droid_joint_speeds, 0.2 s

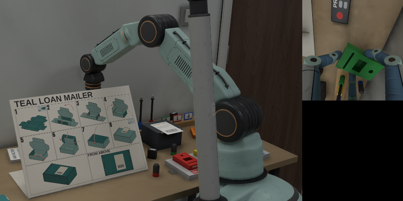R joints -1 40 74 0 56 32, 581 10 64, -1 0 -100, 86 -52 0, 58, tips 0 -35 146, 34 19 146, -33 18 146. Torso joints 205. Base. Camera -690 1094 702, 64 -71 -30, -73 -68 5

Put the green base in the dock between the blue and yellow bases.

[0.04, -0.38, 0.04, 0.02, 0.33, -0.09, 0.69, 0.000, 0.000, 0.000, 0.000, 0.000, 0.000, 0.000, 0.000, 0.000, 0.000, 0.000, 0.000, 0.00]
